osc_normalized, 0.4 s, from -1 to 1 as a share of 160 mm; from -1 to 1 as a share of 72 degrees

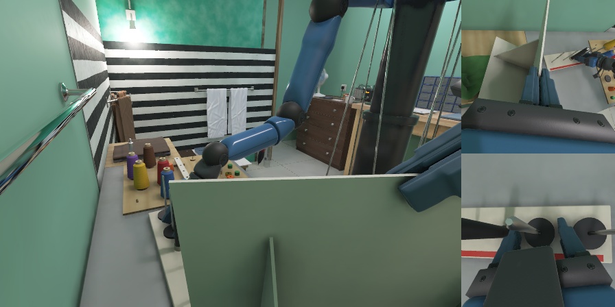R 653 -323 35, 60 -13 -79, -21 -98 1, 64. L 710 133 353, 41 -60 -69, -70 -69 18, 7. Base. Camera 937 132 443, -70 -62 -36, -67 74 2

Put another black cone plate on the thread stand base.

[-0.372, -0.108, 0.203, 0.000, 0.001, -0.155, -0.37, 0.000, 0.000, 0.000, 0.000, 0.000, 0.000, 1.00, 0.000, 0.000, 0.000]
